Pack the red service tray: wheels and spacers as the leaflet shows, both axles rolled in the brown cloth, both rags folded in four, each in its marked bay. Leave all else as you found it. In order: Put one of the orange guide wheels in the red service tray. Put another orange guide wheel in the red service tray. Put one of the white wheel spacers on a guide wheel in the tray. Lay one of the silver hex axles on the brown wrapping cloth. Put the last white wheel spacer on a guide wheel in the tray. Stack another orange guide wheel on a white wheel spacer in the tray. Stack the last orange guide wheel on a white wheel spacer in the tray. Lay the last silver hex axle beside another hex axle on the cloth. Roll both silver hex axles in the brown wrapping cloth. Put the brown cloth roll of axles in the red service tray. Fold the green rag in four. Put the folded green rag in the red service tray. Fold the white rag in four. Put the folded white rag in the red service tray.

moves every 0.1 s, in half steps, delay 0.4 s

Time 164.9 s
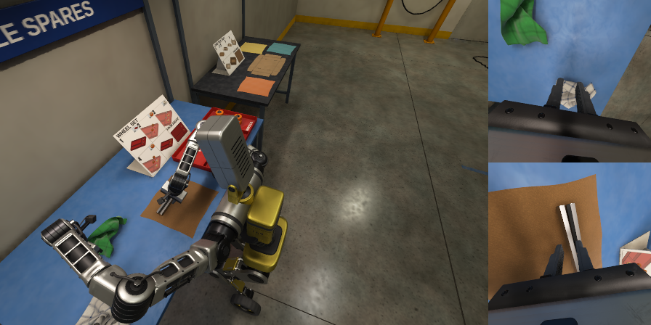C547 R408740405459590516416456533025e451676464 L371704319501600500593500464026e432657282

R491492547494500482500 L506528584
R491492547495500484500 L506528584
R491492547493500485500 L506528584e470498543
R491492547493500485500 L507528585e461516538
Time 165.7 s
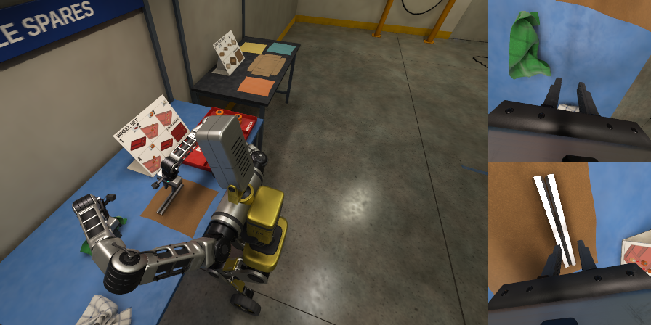C547 R404737421477597508410476535031e457679475 L373714348501600500593499464031e424653296

R490496543495500484500 L505528579e465530552
R489500539493500485500 L505532575e449570539
R488506537496500488500 L502540562e447596526
R485512537498502494500 L501530534e469568512
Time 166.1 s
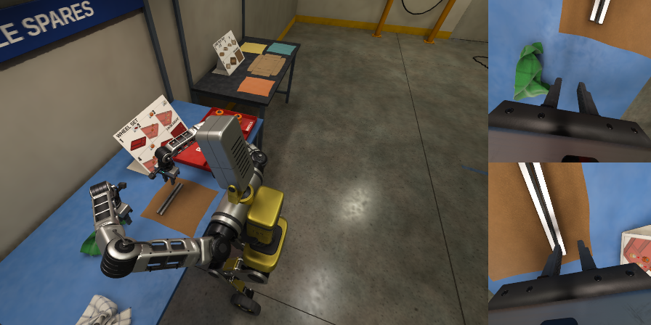C547 R402736431489599504407489536031e460681479 L375720367500600500593500464031e416657306

R488512524500500497500 Le490526503
hold
R500500500
hold
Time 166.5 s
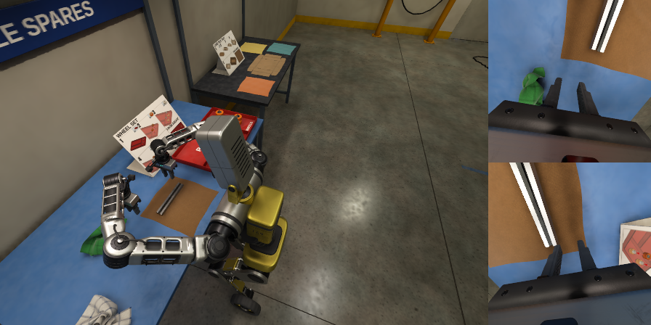C547 R400736440500600500407500536031e460682480 L375727382500600500593500464031e406670316

hold
L499500498
L499500496
L495498491501498502500
L495496486e506490488
L494494479501496502500e509484483
